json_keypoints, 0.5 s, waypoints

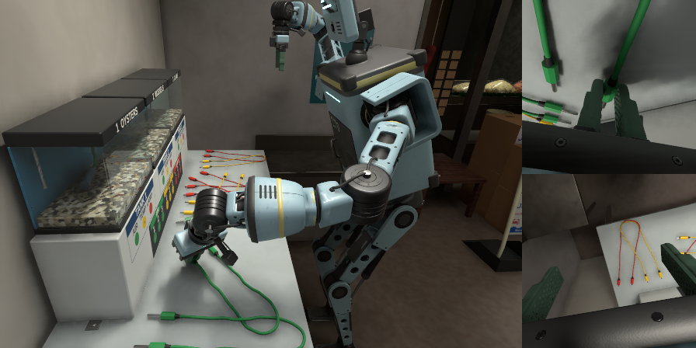R 295 -316 401, 0 0 -100, 0 100 0, 110. L 589 441 29, 29 -39 -87, 81 59 0, 14. Base. Camera 479 1061 545, -8 -90 -42, -100 7 3
{"right": {"points": [294.9, -316.1, 520.9, 294.8, -381.0, 400.8, 294.8, -251.0, 401.0]}, "left": {"points": [554.8, 488.6, 133.3, 603.3, 451.4, 28.6, 575.5, 431.0, 28.7]}, "base": [0.0, 0.0, 0.000]}

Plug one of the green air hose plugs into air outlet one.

{"right": {"points": [294.6, -316.1, 520.9, 294.5, -381.0, 400.9, 294.6, -251.0, 401.0]}, "left": {"points": [547.2, 461.0, 157.9, 600.7, 435.1, 53.1, 589.0, 418.7, 53.1]}, "base": [0.0, 0.2, 0.000]}
